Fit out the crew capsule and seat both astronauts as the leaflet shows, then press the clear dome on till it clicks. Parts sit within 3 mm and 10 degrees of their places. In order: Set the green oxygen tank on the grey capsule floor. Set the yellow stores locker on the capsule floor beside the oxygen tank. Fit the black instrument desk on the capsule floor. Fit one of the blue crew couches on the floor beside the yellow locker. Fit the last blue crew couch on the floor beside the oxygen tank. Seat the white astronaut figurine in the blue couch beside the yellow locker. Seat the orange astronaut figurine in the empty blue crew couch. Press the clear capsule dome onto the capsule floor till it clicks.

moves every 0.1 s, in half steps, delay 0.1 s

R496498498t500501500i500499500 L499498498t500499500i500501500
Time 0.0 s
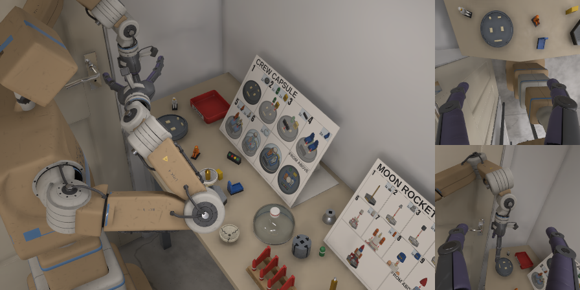C545 R441722545482507598596480519126t500426646i500574647e486748449 L429779593500600500545500411126t500575646i500426647e383695619

Rt500512500i500488500 L511502504506498495500t500488500i500512500
L533510512513496487500
R499496498t500511499i500489499 L556520524517494483500t500489500i500511500
Rt500507499i500490499 L569532534520496481500t500493499i500510499
R499498498t500506500i500489500 L577540543522498479500t500494500i500511500
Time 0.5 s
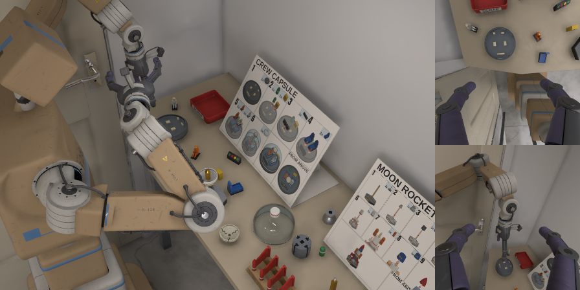C545 R440722545482507598596480519106t500438646i500561647e486748449 L438782597508599509548504412107t500562646i500439647e387696617

Rt500506500i500488500 L578544550521498478500t500495500i500511500
Rt500506500i500488500 L573546554521500478500t500494500i500512500
Rt500507500i500488500 L570548559521500478500t500493500i500512500
Rt500507500i500488500 L564548561521500478500t500492500i500512500
Rt500508500i500488500 L556548565520500481500t500492500i500512500e526556510
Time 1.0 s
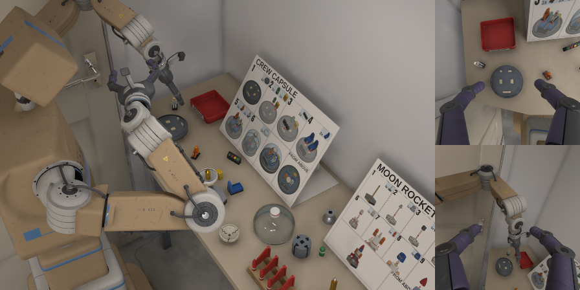C545 R441722545482507598596480519079t500448646i500544647e486748449 L459795612525593527550511414080t500552646i500456647e397705615

Rt500508500i500488500 L544542562519500482500t500492500i500512500e517560517
Rt500508500i500488500 L532536557516500484500t500492500i500512500e508558522
Rt500508500i500489500 L518524540511502488500t500492500i500512500
Rt500511500i500495500 L506510516t500490500i500505500
Rt500512500i500496500 Lt500488500i500505500
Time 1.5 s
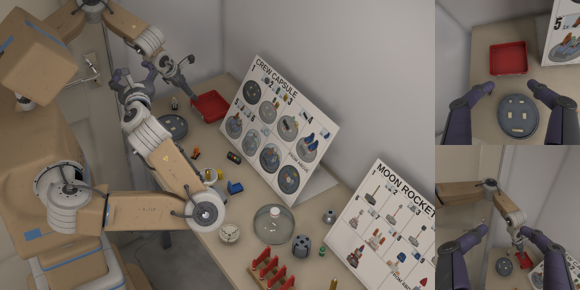C545 R441722545482507598596480519050t500460646i500527647e486748449 L469805626536585539552516416051t500540646i500473647e401718618

Rt500512500i500498500 Lt500488500
Rt500505499i500491498 Lt500499500i500503500
Rt500519493i500469487 Lt500488496i500521493
R496496498t500506499i500491498 L497496500t500497499i500502499
R495494497t500518494i500480491 L496494498t500485496i500517494
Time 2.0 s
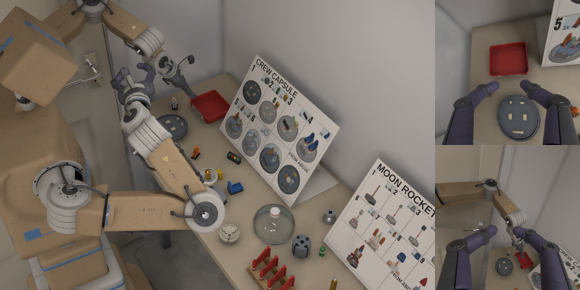C545 R441722545482507598596480519013t500480643i500509642e486748449 L469805626537585539551516416025t500526645i500484644e401718619

Rt500493504i500518507 Lt500501502i500490503
Ri500517505
hold
R497498500i500509502
B500499499
